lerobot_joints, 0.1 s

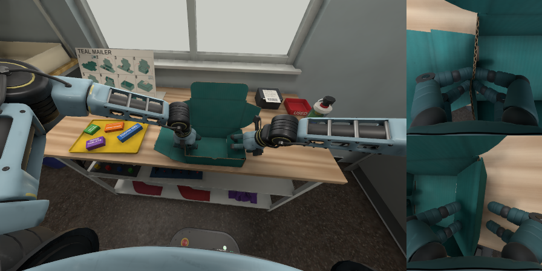R joints 109 50 -125 122 -107 43 -17, 470 -117 49, 35 31 -88, 14 -95 -28, 38, tips 19 -27 112, 19 27 112, -19 28 112, -19 -28 112. L joints 109 32 -123 111 -97 61 -10, 468 109 31, 23 0 -97, 0 -100 0, 0, tips 19 6 108, 19 -7 108, -19 -11 126, -19 4 124. Torso joints 604. Base. Head 6 50. Camera 128 7 520, 63 6 -77, 10 -100 0
{"right_j1.pos": 109.4, "right_j2.pos": 50.4, "right_j3.pos": -124.7, "right_j4.pos": 121.6, "right_j5.pos": -106.9, "right_j6.pos": 43.0, "right_j7.pos": -17.1, "right_grip.pos": 34, "right_thumb_x.pos": 18.6, "right_thumb_y.pos": -27.1, "right_thumb_z.pos": 112.2, "right_index_x.pos": 18.6, "right_index_y.pos": 27.5, "right_index_z.pos": 111.8, "right_middle_x.pos": -18.6, "right_middle_y.pos": 28.0, "right_middle_z.pos": 112.3, "right_ring_x.pos": -18.6, "right_ring_y.pos": -28.2, "right_ring_z.pos": 112.4, "left_j1.pos": 108.7, "left_j2.pos": 32.3, "left_j3.pos": -122.7, "left_j4.pos": 111.3, "left_j5.pos": -97.3, "left_j6.pos": 60.7, "left_j7.pos": -10.3, "left_grip.pos": 0, "left_thumb_x.pos": 18.5, "left_thumb_y.pos": 5.7, "left_thumb_z.pos": 107.7, "left_index_x.pos": 18.6, "left_index_y.pos": -7.1, "left_index_z.pos": 108.0, "left_middle_x.pos": -18.6, "left_middle_y.pos": -11.2, "left_middle_z.pos": 125.5, "left_ring_x.pos": -18.6, "left_ring_y.pos": 3.7, "left_ring_z.pos": 124.2, "t1.pos": 604.5, "forward.pos": 0.0, "left.pos": 0.0, "turn_left.pos": 0.0, "pan.pos": 5.6, "tilt.pos": 50.4}

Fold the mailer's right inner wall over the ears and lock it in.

{"right_j1.pos": 108.5, "right_j2.pos": 44.7, "right_j3.pos": -125.1, "right_j4.pos": 123.6, "right_j5.pos": -123.3, "right_j6.pos": 51.7, "right_j7.pos": -0.8, "right_grip.pos": 34, "right_thumb_x.pos": 18.6, "right_thumb_y.pos": -26.9, "right_thumb_z.pos": 112.2, "right_index_x.pos": 18.6, "right_index_y.pos": 27.6, "right_index_z.pos": 112.3, "right_middle_x.pos": -18.6, "right_middle_y.pos": 28.1, "right_middle_z.pos": 112.4, "right_ring_x.pos": -18.6, "right_ring_y.pos": -28.7, "right_ring_z.pos": 113.0, "left_j1.pos": 108.3, "left_j2.pos": 32.2, "left_j3.pos": -122.8, "left_j4.pos": 110.9, "left_j5.pos": -97.1, "left_j6.pos": 60.6, "left_j7.pos": -10.6, "left_grip.pos": 0, "left_thumb_x.pos": 18.6, "left_thumb_y.pos": -1.0, "left_thumb_z.pos": 102.8, "left_index_x.pos": 18.6, "left_index_y.pos": 5.8, "left_index_z.pos": 96.2, "left_middle_x.pos": -18.6, "left_middle_y.pos": -3.7, "left_middle_z.pos": 122.4, "left_ring_x.pos": -18.6, "left_ring_y.pos": -2.9, "left_ring_z.pos": 121.0, "t1.pos": 604.0, "forward.pos": 0.0, "left.pos": -0.1, "turn_left.pos": 0.0, "pan.pos": 5.6, "tilt.pos": 50.4}
